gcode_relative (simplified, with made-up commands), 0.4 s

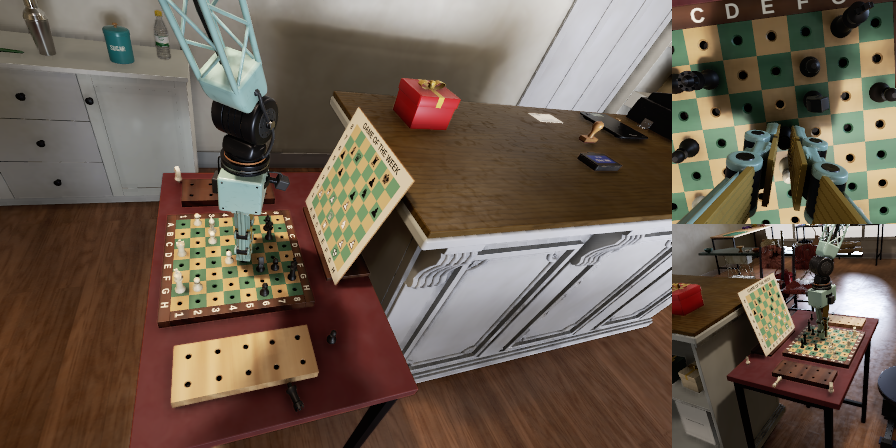R 569 -445 58, 0 0 -100, -97 25 0, 11. Base. Camera 3 -395 662, 69 -32 -65, -27 -94 19

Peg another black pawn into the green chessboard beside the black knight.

G91 G1 X0.1 Y-0.3 Z5.8 A0.0 B0.0 C0.0 S26.3
